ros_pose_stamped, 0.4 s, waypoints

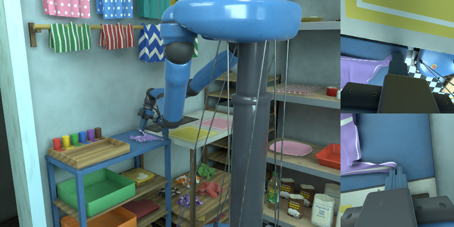R 684 -118 752, 5 38 -92, 100 0 6, 2. L 473 -110 744, 0 -9 -100, -100 0 0, 0. Base. Camera -748 1151 1323, 66 -71 -24, -73 -68 -1
right_pose: {position: {x: 0.6844, y: -0.1180, z: 0.7519}, orientation: {x: -0.691, y: -0.697, z: -0.155, w: 0.117}}
right_gripper: {position: 0.0017}
left_pose: {position: {x: 0.4729, y: -0.1105, z: 0.7441}, orientation: {x: 0.707, y: -0.706, z: 0.032, w: 0.029}}
left_gripper: {position: 0.0000}
base: {forward: 0.0000, left: 0.0000, turn_left: 0.000}

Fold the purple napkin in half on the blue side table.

right_pose: {position: {x: 0.6850, y: -0.1182, z: 0.7517}, orientation: {x: -0.691, y: -0.696, z: -0.156, w: 0.117}}
right_gripper: {position: 0.0004}
left_pose: {position: {x: 0.4706, y: -0.1068, z: 0.7538}, orientation: {x: 0.704, y: -0.709, z: 0.043, w: 0.022}}
base: {forward: 0.0000, left: -0.0002, turn_left: 0.000}
